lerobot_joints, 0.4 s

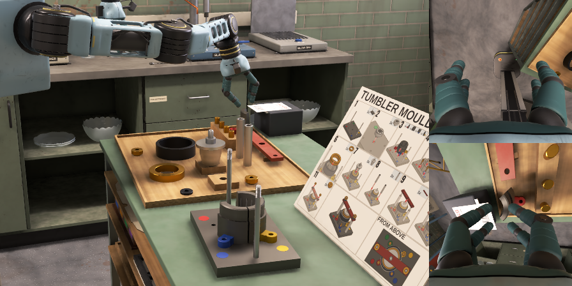R joints 81 23 -79 52 -116 83 64, 667 -242 113, 23 -17 -96, -77 57 -29, 26, tips 18 -21 131, 19 21 131, -19 20 131, -19 -21 131. L joints 101 37 -84 101 -79 100 -24, 453 115 247, 0 0 -100, 0 -100 0, 112, tips 19 66 131, 19 -66 131, -19 -66 131, -19 66 131. Torso joints 776. Base. Camera -589 -1473 576, 64 69 -32, 74 -68 1
{"right_j1.pos": 80.9, "right_j2.pos": 23.4, "right_j3.pos": -78.8, "right_j4.pos": 51.6, "right_j5.pos": -116.3, "right_j6.pos": 83.2, "right_j7.pos": 64.5, "right_grip.pos": 23, "right_thumb_x.pos": 18.5, "right_thumb_y.pos": -21.1, "right_thumb_z.pos": 131.4, "right_index_x.pos": 18.6, "right_index_y.pos": 20.6, "right_index_z.pos": 131.4, "right_middle_x.pos": -18.6, "right_middle_y.pos": 20.3, "right_middle_z.pos": 130.5, "right_ring_x.pos": -18.6, "right_ring_y.pos": -21.2, "right_ring_z.pos": 131.2, "left_j1.pos": 100.6, "left_j2.pos": 36.5, "left_j3.pos": -84.4, "left_j4.pos": 101.3, "left_j5.pos": -79.3, "left_j6.pos": 99.9, "left_j7.pos": -23.9, "left_grip.pos": 100, "left_thumb_x.pos": 18.6, "left_thumb_y.pos": 66.1, "left_thumb_z.pos": 131.0, "left_index_x.pos": 18.6, "left_index_y.pos": -66.1, "left_index_z.pos": 131.0, "left_middle_x.pos": -18.6, "left_middle_y.pos": -66.1, "left_middle_z.pos": 131.0, "left_ring_x.pos": -18.6, "left_ring_y.pos": 66.2, "left_ring_z.pos": 131.0, "t1.pos": 776.0, "forward.pos": 0.0, "left.pos": 0.0, "turn_left.pos": 0.0}

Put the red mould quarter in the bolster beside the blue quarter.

{"right_j1.pos": 80.6, "right_j2.pos": 23.6, "right_j3.pos": -78.9, "right_j4.pos": 51.5, "right_j5.pos": -116.4, "right_j6.pos": 82.6, "right_j7.pos": 64.4, "right_grip.pos": 23, "right_thumb_x.pos": 18.5, "right_thumb_y.pos": -21.1, "right_thumb_z.pos": 131.4, "right_index_x.pos": 18.6, "right_index_y.pos": 20.5, "right_index_z.pos": 131.5, "right_middle_x.pos": -18.6, "right_middle_y.pos": 20.6, "right_middle_z.pos": 130.6, "right_ring_x.pos": -18.6, "right_ring_y.pos": -21.1, "right_ring_z.pos": 131.3, "left_j1.pos": 100.6, "left_j2.pos": 36.5, "left_j3.pos": -84.4, "left_j4.pos": 101.3, "left_j5.pos": -79.3, "left_j6.pos": 99.9, "left_j7.pos": -23.9, "left_grip.pos": 100, "left_thumb_x.pos": 18.6, "left_thumb_y.pos": 66.1, "left_thumb_z.pos": 131.0, "left_index_x.pos": 18.6, "left_index_y.pos": -66.1, "left_index_z.pos": 131.0, "left_middle_x.pos": -18.6, "left_middle_y.pos": -66.1, "left_middle_z.pos": 131.0, "left_ring_x.pos": -18.6, "left_ring_y.pos": 66.2, "left_ring_z.pos": 131.0, "t1.pos": 776.0, "forward.pos": 0.0, "left.pos": 0.0, "turn_left.pos": 0.0}
